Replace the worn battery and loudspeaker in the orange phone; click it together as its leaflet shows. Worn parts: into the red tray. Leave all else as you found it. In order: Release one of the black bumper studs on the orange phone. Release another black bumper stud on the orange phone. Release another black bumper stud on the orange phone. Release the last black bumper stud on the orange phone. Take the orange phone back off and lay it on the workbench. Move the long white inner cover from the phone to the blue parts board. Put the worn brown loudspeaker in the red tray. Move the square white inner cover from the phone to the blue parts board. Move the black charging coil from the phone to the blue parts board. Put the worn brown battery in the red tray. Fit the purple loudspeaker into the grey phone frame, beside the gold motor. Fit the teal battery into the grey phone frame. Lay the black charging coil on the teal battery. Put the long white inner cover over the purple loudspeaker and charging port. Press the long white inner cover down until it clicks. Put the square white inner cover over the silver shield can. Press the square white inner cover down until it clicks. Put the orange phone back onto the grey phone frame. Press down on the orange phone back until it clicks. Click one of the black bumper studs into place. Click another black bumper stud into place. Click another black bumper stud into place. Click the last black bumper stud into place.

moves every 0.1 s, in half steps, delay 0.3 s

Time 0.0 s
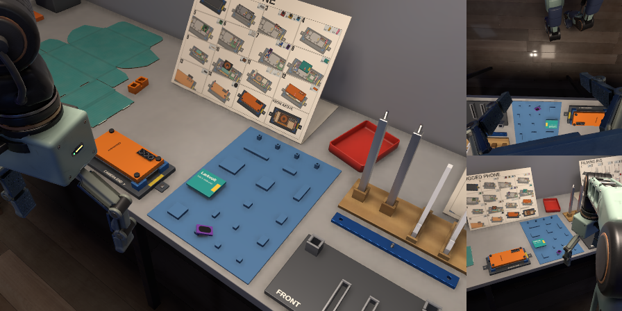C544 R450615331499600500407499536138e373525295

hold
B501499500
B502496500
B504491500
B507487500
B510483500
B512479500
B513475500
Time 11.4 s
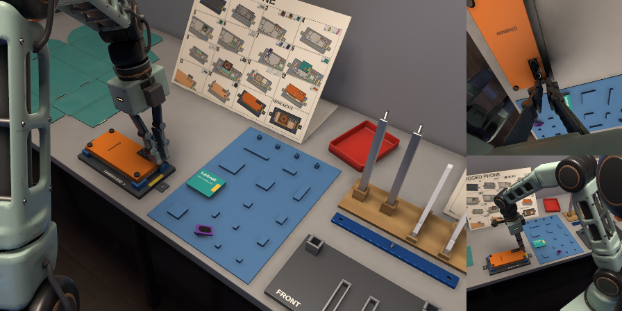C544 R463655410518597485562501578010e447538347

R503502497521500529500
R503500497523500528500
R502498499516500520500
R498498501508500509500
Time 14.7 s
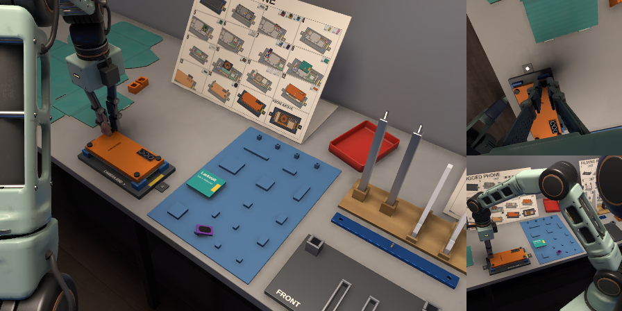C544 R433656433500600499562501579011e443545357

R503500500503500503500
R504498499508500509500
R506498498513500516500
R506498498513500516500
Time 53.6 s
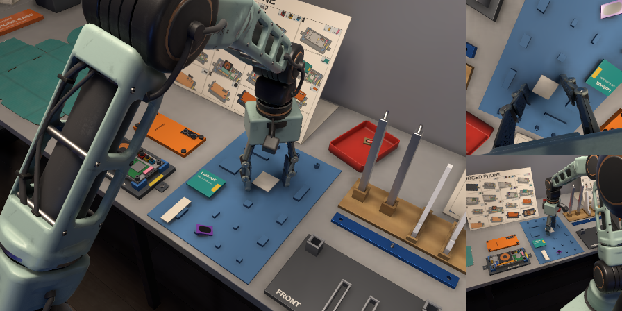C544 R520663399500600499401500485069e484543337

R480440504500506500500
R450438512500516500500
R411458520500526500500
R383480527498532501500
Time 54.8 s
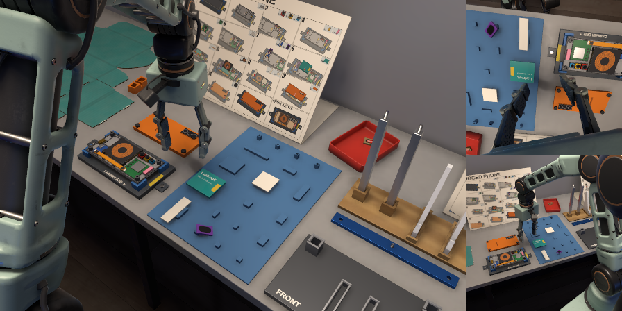C544 R474649410501600500405501532069e461534336

R419524517498524501500
R453524512500514503500
R481512505
R497502500501502502500
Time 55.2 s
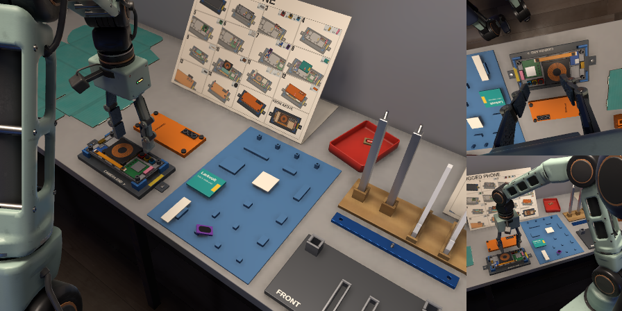C544 R447650416501600499417502556069e452535341

hold
hold
hold
R500512500
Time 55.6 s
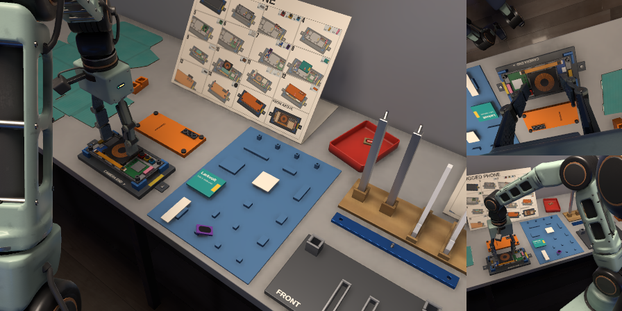C544 R441653418500600499421501562069e450537344

R501524502
R501526502
R500518500
R500510500
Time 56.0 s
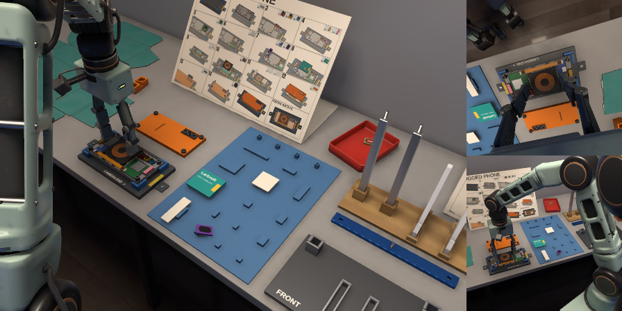C544 R441654418500600499421501562069e450537345

R500502500
hold
hold
R498500501500500500490
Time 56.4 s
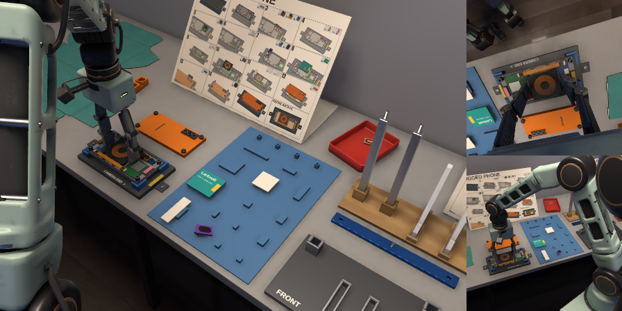C544 R441658418500600499421501562069e451539347

hold
R500500500
hold
hold
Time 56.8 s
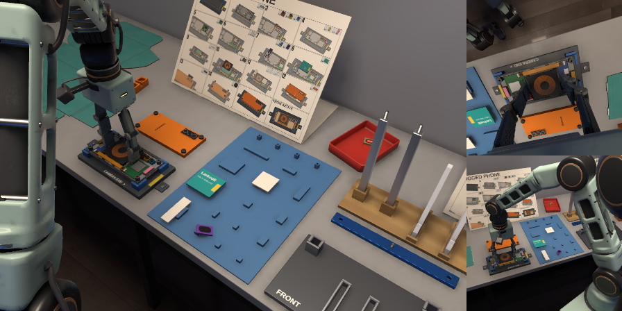C544 R441658418500600499421501562066e451538347

R500500500500500500493
R500498500500500500504
hold
R500496500
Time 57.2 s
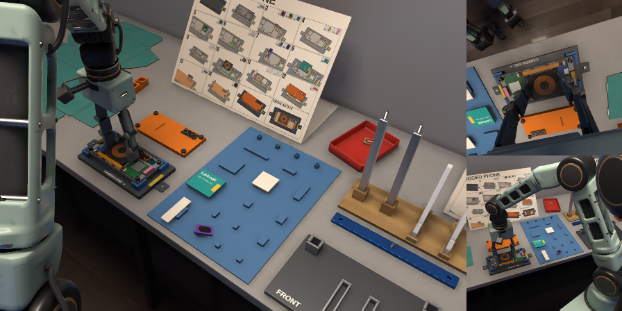C544 R441658418500600499421501562063e451538347

R500488500
R506480501
R533476499
R564478497
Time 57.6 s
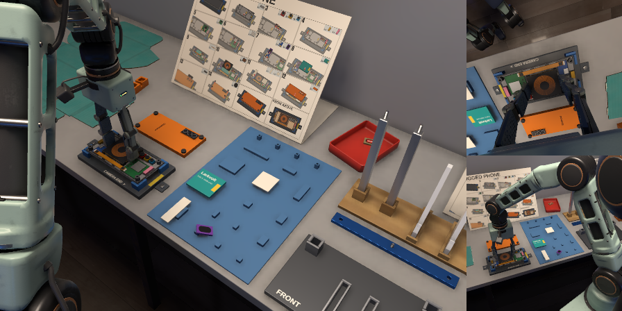C544 R441657418500600499421501562063e451538346

R589486495
R604494496
R607500496
R609500495
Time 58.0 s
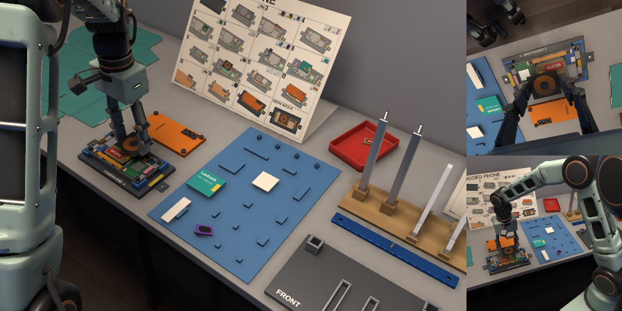C544 R451652417500600499421501562063e453537343

R610500496
R609502495
R607508496
R601518495
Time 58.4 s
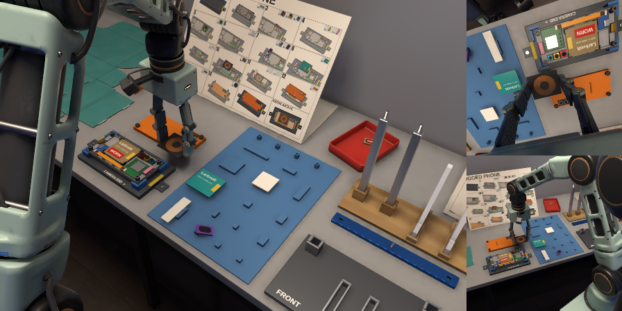C544 R474652416499600499421500562063e460537342

R576540495502500499500
R549558497
R521546501
R506524501
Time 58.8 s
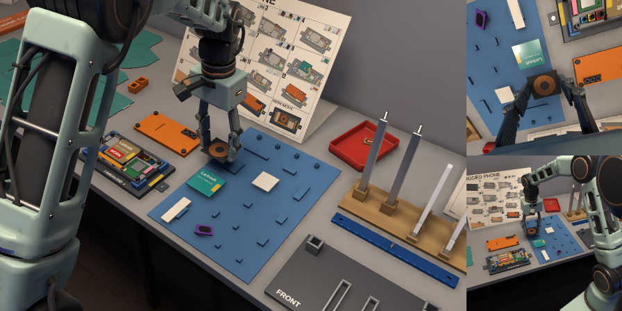C544 R497655415499600499421500562063e469541344

R499508498
hold
hold
R500504500500500500510
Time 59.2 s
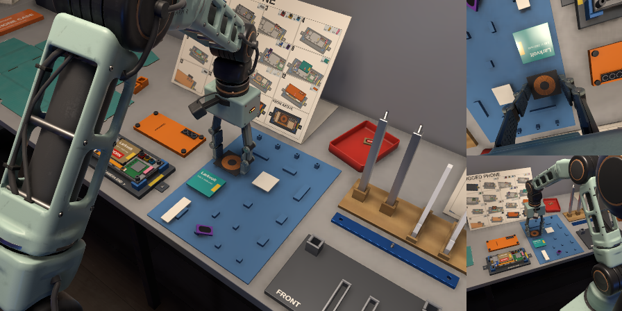C544 R501663414500600499421500562063e474545347

R500502500500500500509
hold
R498500501
R498498501e507500497
R500488500
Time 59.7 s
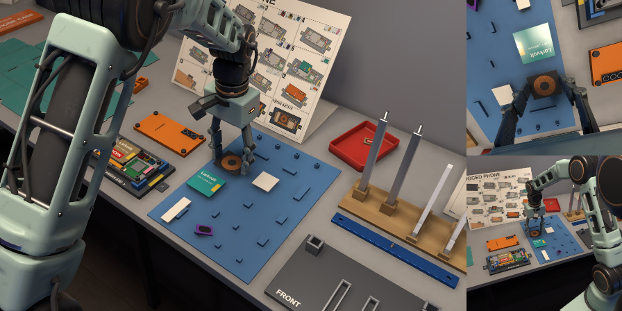C544 R501663414500600499421501561072e474545347

R499474498
R487450500498500501500
R468434502497500503500
R437442505494500505500
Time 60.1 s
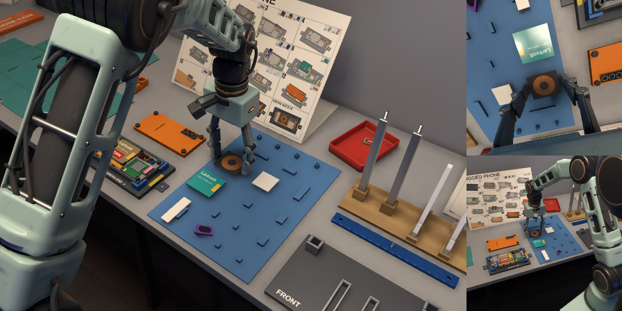C544 R501662414500600499421500561072e474544346

R407464506491500508500
R393486507488500507500
R388496508486500508500
R388500508488500510500
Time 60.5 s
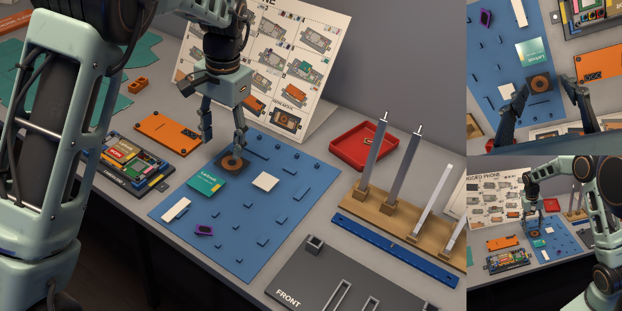C544 R494650415498600497421500562072e470540343

R387500506488500510500
R389502505488500510500
R393506507490500510500
R407514506492500509500
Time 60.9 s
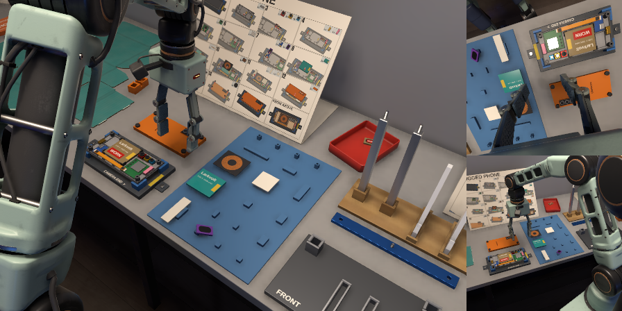C544 R470648417492599488421501562072e463541347

R430522502492500506500
R464516503
hold
hold
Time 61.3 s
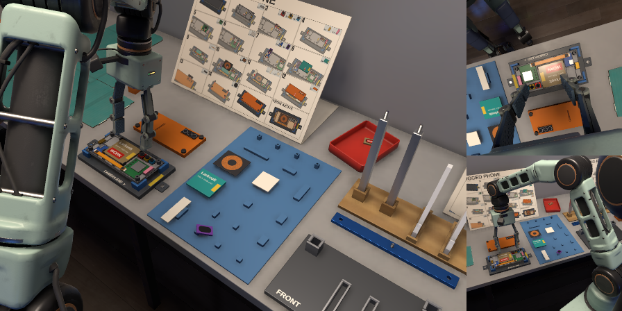C544 R447650418486597480421501561072e458544353

hold
R500516500500500500497
R499530498
R500530500
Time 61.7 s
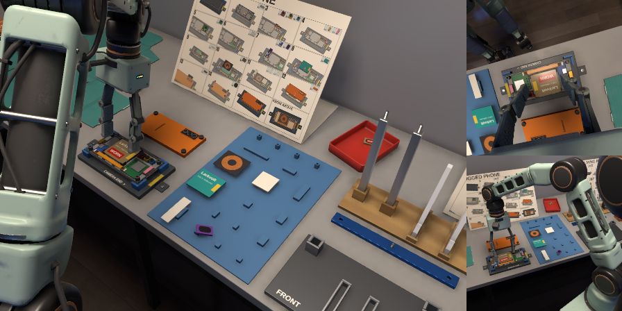C544 R442652419485596479421501561072e457545355

R500520500
R500510500
hold
hold
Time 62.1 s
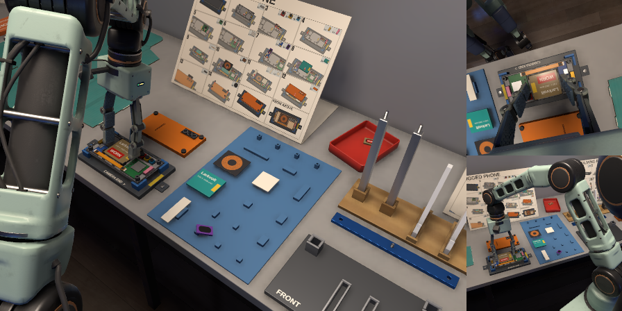C544 R442657419485596478421501561069e457547357

R500502500500500500490
hold
hold
hold
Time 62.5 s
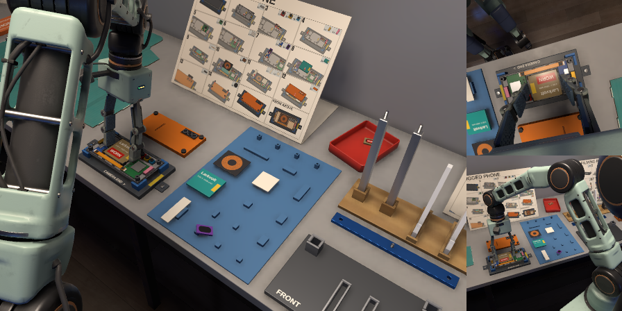C544 R442658419485596479421501561069e457547357

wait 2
R502500499500500500494
R502496499
R500490500
R500480500
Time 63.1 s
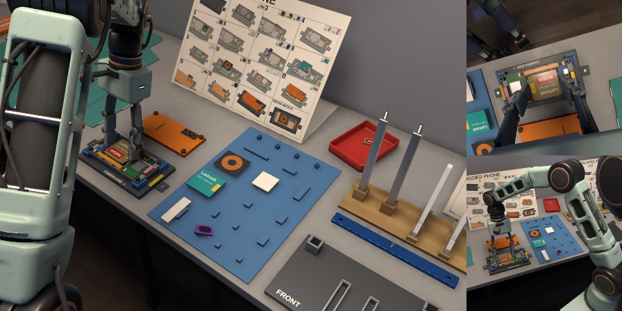C544 R442658419484596479421500561063e458547357

R516470500500506497500
R538460500502516496500
R571464502505528493500
R604480501507540489500
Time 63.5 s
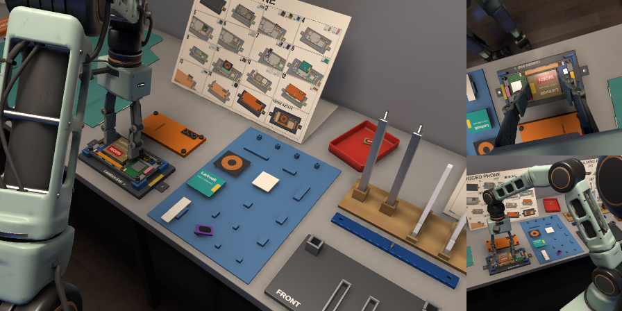C544 R442656419484597479421500561063e457546356

R622494502507548489500
R628500502507550489500
R629500501510552490500
R627498501510552490500
